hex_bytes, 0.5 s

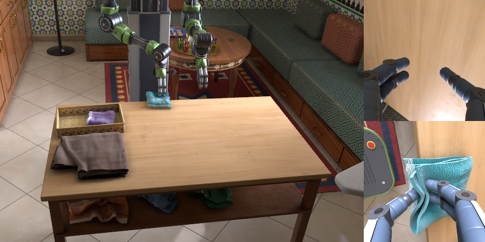R -62 998 1930, 6 93 -35, 17 -35 -92, 8, tips 0 -14 146, 12 10 147, -12 13 147. L 150 894 1839, 9 87 -49, -16 50 85, 47, tips 0 33 146, 12 -31 147, -12 -32 147. Base. Camera 1036, 3 52 85, 100 -5 0

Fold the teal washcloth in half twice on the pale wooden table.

8027DC809867805803FFF8008367FF8007AA7FC8007A67FB8008008008008008009F8800800800800800800800800800800800800
